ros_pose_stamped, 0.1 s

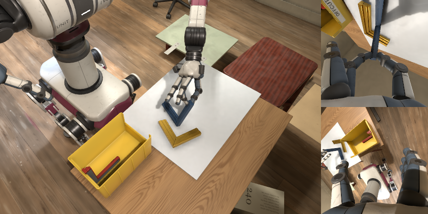R 401 -343 1010, 31 10 -95, -41 -88 -23, 126, tips 0 -75 145, 23 74 147, 0 74 147, -23 74 147. L 614 107 778, 43 -62 -66, 35 79 -51, 7, tips 0 13 144, 23 -89 140, 0 -12 146, -23 -79 145. Camera 881 -363 1485, -38 43 -82, 76 66 0
right_pose: {position: {x: 0.4006, y: -0.3434, z: 1.0102}, orientation: {x: -0.960, y: 0.225, z: -0.142, w: 0.086}}
right_gripper: {position: 0.1261}
right_thumb: {thumb_x: 0.0000, thumb_y: -0.0753, thumb_z: 0.1451}
right_index: {index_x: 0.0230, index_y: 0.0736, index_z: 0.1467}
right_middle: {middle_x: 0.0000, middle_y: 0.0736, middle_z: 0.1467}
right_ring: {ring_x: -0.0230, ring_y: 0.0736, ring_z: 0.1467}
left_pose: {position: {x: 0.6143, y: 0.1065, z: 0.7785}, orientation: {x: 0.101, y: 0.904, z: -0.311, w: 0.275}}
left_gripper: {position: 0.0070}
left_thumb: {thumb_x: 0.0000, thumb_y: 0.0128, thumb_z: 0.1439}
left_index: {index_x: 0.0230, index_y: -0.0887, index_z: 0.1403}
left_middle: {middle_x: 0.0000, middle_y: -0.0119, middle_z: 0.1458}
left_ring: {ring_x: -0.0230, ring_y: -0.0790, ring_z: 0.1446}

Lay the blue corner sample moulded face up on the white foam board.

right_pose: {position: {x: 0.4006, y: -0.3433, z: 1.0101}, orientation: {x: -0.960, y: 0.225, z: -0.141, w: 0.086}}
left_pose: {position: {x: 0.6142, y: 0.1065, z: 0.7784}, orientation: {x: 0.102, y: 0.904, z: -0.311, w: 0.275}}
left_gripper: {position: 0.0000}
left_thumb: {thumb_x: 0.0000, thumb_y: -0.0002, thumb_z: 0.1389}
left_index: {index_x: 0.0230, index_y: -0.0891, index_z: 0.1402}
left_middle: {middle_x: 0.0000, middle_y: 0.0101, middle_z: 0.1358}
left_ring: {ring_x: -0.0230, ring_y: -0.0786, ring_z: 0.1448}
